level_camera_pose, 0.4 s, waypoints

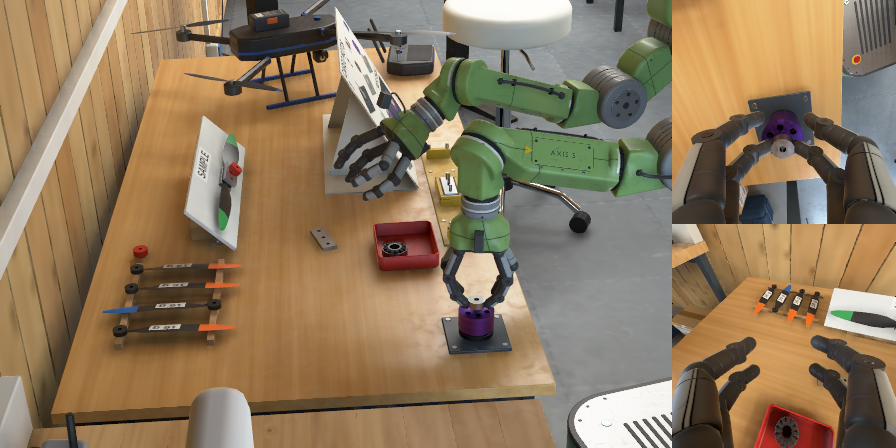R -2 814 1671, -77 55 -31, -37 0 93, 60, tips 18 -38 147, 18 38 147, -18 38 147, -18 -38 147. L 186 926 1457, -1 100 0, 99 1 -14, 42, tips 19 28 146, 18 -29 147, -18 -19 147, -18 18 146. Base. Camera 994, -2 48 88, 100 4 0
R499704668423555469463500593060t500500500i500500500m500500500r500500500 L546731614499600500599501486042t500500500i500500500m500500500r500500500 B500500500

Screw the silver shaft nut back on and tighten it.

R499704668422555469463500593060 L550731612500600499544500410042m500512496r500489496
